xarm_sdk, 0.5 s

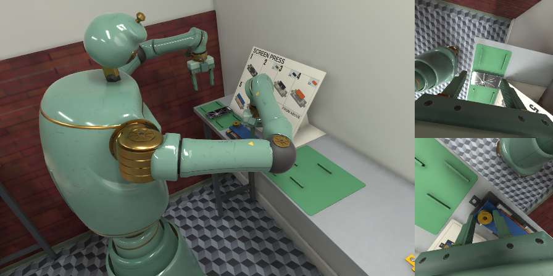R 513 -94 57, 0 0 -100, -79 61 0, 38. L 499 326 137, 0 0 -100, 100 -1 0, 71. Base. Camera 54 -760 646, 30 77 -57, 89 -44 -13
right.set_servo_cartesian([512.8, -93.7, 57.1, 180.0, 0.3, -127.9])
right.set_gripper_position(295)
left.set_servo_cartesian([498.7, 326.3, 137.0, 179.9, -0.1, 89.2])
left.set_gripper_position(548)
base.move(0.0, 0.0, 0.0)

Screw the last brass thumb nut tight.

right.set_servo_cartesian([512.4, -93.3, 57.7, 180.1, 0.6, -83.4])
left.set_servo_cartesian([498.5, 326.5, 137.1, 179.9, -0.1, 89.2])
